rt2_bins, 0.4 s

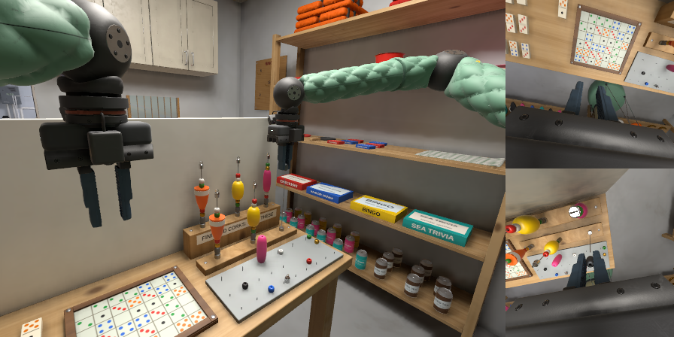R 720 -63 234, 0 0 -100, 5 -100 0, 13. L 568 410 257, 0 0 -100, 5 -100 0, 24. Camera 215 438 401, 77 -58 -25, -60 -80 3

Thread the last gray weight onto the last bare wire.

0 129 128 110 128 128 128 255 128 128 128 128 128 128 199
